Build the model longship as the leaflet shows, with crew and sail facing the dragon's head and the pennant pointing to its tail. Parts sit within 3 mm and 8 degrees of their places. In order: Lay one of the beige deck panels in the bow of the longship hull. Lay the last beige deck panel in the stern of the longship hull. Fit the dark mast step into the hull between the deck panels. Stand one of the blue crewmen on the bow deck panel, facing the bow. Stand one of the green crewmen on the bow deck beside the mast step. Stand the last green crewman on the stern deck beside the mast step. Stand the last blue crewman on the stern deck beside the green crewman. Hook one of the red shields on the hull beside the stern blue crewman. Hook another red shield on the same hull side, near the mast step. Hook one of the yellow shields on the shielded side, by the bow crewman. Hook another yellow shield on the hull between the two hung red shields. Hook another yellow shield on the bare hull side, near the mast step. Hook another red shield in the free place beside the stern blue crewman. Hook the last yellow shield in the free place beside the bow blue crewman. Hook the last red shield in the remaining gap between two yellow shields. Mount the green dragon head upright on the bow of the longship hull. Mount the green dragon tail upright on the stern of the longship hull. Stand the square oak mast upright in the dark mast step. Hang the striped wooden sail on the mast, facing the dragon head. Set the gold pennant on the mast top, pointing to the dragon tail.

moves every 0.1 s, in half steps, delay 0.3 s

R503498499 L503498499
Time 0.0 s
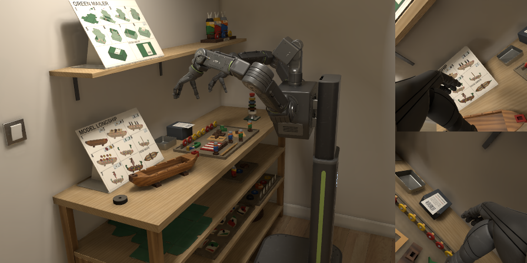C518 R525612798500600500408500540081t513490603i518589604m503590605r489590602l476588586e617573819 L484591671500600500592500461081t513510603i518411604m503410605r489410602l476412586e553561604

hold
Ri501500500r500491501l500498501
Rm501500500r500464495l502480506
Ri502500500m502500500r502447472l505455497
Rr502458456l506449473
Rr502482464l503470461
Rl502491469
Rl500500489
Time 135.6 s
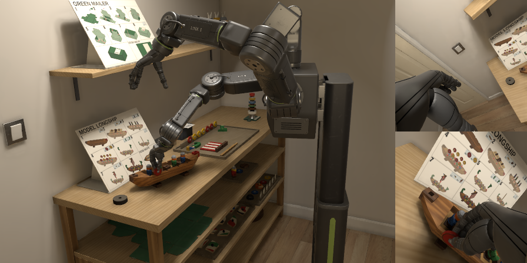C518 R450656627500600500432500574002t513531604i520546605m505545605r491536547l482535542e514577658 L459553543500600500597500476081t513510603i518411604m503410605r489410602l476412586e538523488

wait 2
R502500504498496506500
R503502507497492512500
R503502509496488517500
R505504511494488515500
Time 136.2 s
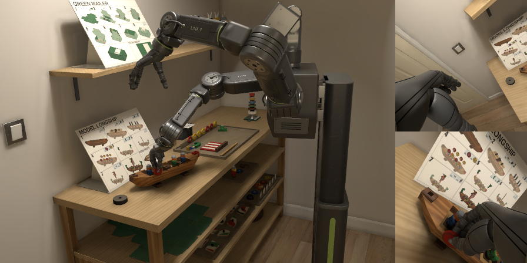C518 R450656628500600500432500574002t513531604i520546605m505545605r491536547l482535542e514577658 L459553543500600500597500476081t513510603i518411604m503410605r489410602l476412586e538523488

R506508506492492516500
R506512506490496515500
R507514504488498514500e510522528
R506514506489500512500e511524527
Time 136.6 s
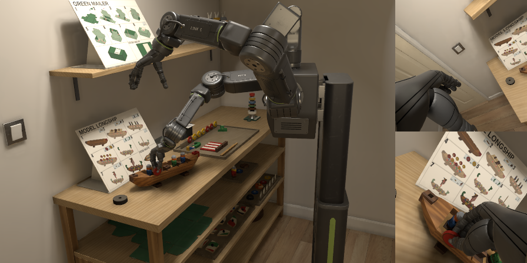C518 R449657629491600498428495569002t513531604i520546605m505545605r491536547l482535542e515576663 L459552543500600500597500476081t513510603i518411604m503410605r489410602l476412586e538523488

R505512503492500509500e508524517
R505510503
R504506501
R504504501
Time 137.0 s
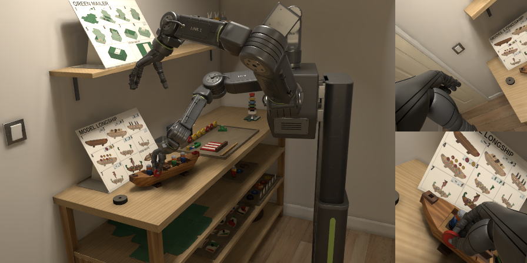C518 R450660629483598491428494569002t513532604i520546605m505545605r491536547l482535542e517580668 L459553543500600500597500476081t513510603i518411604m503410605r489410602l476412586e538523488

R505502503
R505502503501500498500
R503502502508500491500
R498502499516500484500
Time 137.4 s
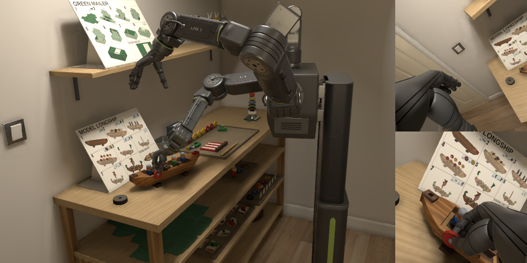C518 R450661629482598490428494569002t513532603i520547605m505545605r491536547l482535542e517581668 L459553543500600500597500476081t513510603i518411604m503410605r489410602l476412586e538523488

R496504495521500476500
R494504494522500474500t498509497
R498502496517500482500
R500500500
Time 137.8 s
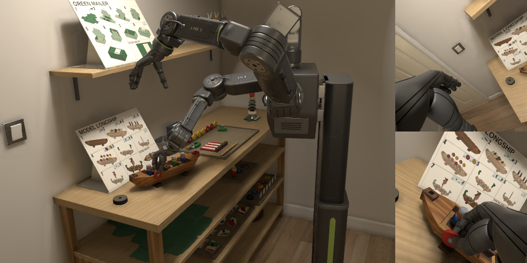C518 R450661629488599495427494569002t513532603i520546605m505545605r491536547l482535542e516581664 L459552543500600500597500476081t513510603i518411604m503410605r489410602l476412586e538523488

hold
R503500502500500500500
hold
hold
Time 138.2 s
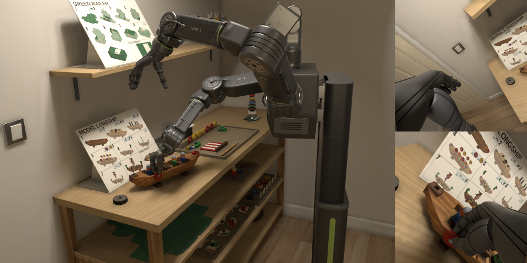C518 R449662629498600504427495568002t512531604i520546605m505545605r491536547l482535542e515582659 L459553543500600500597500476081t513510603i518411604m503410605r489410602l476412586e538523488

hold
Lr500501500
Li501500500m501500500r500517501l501507503
Li502500500r501544490l503531505
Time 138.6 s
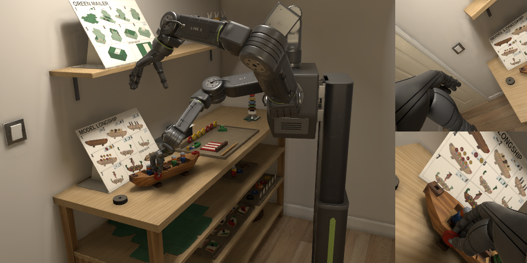C518 R450662629498600504427496568002t512531604i520546605m505545605r491536547l482535542e515582659 L459553543500600500597500476081t513510603i518411604m503410605r489410602l476412586e538523488

Lm502500500r502552464l506551488
Lr502535457l505544464
Ll504521461
Ll500502478
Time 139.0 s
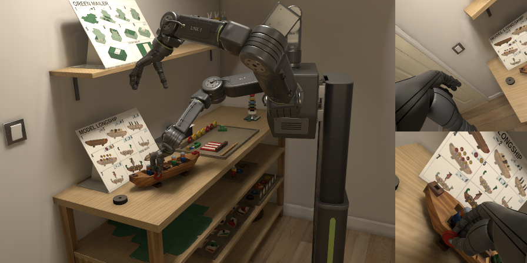C518 R450662629498600504427496568002t512531604i520546605m505545605r491536547l482535542e515582659 L459553543500600500597500476081t513510603i519411604m504410605r490444598l478434591e538523488

Ll500499493
Rt500508497i500497499m500495497 L501498498t500498501i500505501m500503500r500499496l500500498
Rt500503499i500499500m500498499 L491498484498500506500t500492501i500511501m500508500
Rt500499500i500501500m500501500 L480498462497498512500t500489501i500514501m500512500l500500499
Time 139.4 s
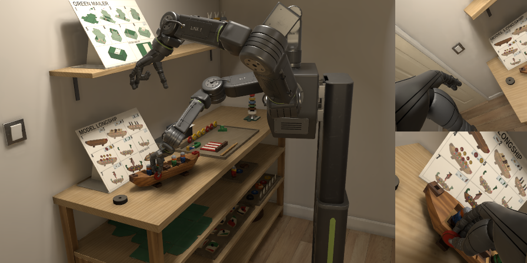C518 R450662629498600504427496568002t512531604i520546605m505545605r491536547l482535542e515582659 L459553543500600500597500476081t513511603i520411604m506410605r492467559l482467552e538523488

Ri500502500m500501500 L466498436493498522500t500488500i500512500m500512500
Rt499498500i500502500m500502500 L456498412489496527500t500488500i500511500m500512500
Rt500498500i500503500m500503500 L447502389485498533500t500488500i500511500m500512500
Rt500495500i500507500m500507500r500499501l500500501 L441508373480496537500t500486500i500511500m500512500
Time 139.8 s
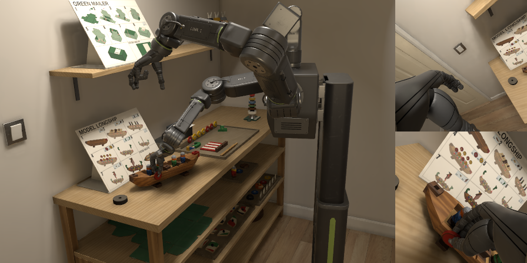C518 R450662629498600504427496568004t513530604i520547605m505546605r491536547l482535542e515582659 L456552539496600499597504476066t513501605i520424606m505421605r492466556l482467550e538526485

Ri500508500m500507500r500500503l501498502 L440518363474498538500t500488500i500512500m500512500
R502496501r500499504l500499503 L443528360468498536500t500490500i500506500m500510500
R502482501i500502500r500499502l501498503 L446538362462500535500t500497500i500504500m500505500
R501464503t500499501r500498503l500499504 L447550365456502536500t500497500m500503500
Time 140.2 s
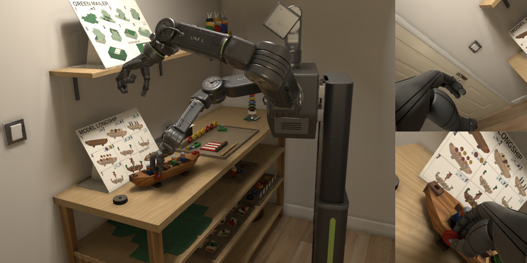C518 R450662629498600504427496568012t513526604i520552605m505551605r491536548l481535543e515582659 L446553519477597490595520477036t513486605i520438606m505436605r492466556l482467550e540537478

R490442510500498500500i500499501r500499503 L445566374448508535500t500497499i500504499m500503499
R475426522500496500500r500499503l500500503e499454516 L444582387440512532500t501484495i499509497m500509497r500500498l500500498e477662484
R452416550498488499500i500499500e503450528 L438600417428518528500t500497500i500502500m500502500r500500499l501500500e475652498
R438416581498480499500r500500502e509452544 L433614450419524527500t501490498i500504499m500504499r500500499l500500499
